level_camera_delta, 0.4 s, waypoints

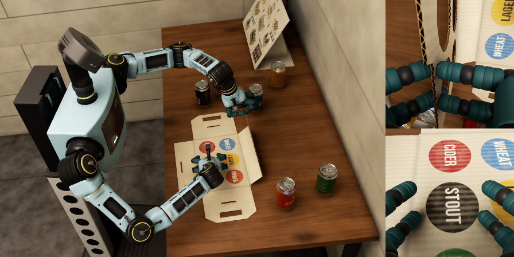R -61 1327 1087, -6 59 81, 100 0 8, 64, tips 19 -40 124, 19 40 124, -19 40 124, -19 -41 123. L 80 1155 1164, 33 94 4, -94 33 -10, 0, tips 19 -5 105, 19 -19 108, -19 -19 108, -19 -5 103. Base. Camera 1353, -7 72 69, 100 9 0

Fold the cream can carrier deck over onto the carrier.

R516504488499499500501t500500500i500500500m500499500r500497501 L516500487500500499501t500498498i500505496m500505496r500496496 B487506501
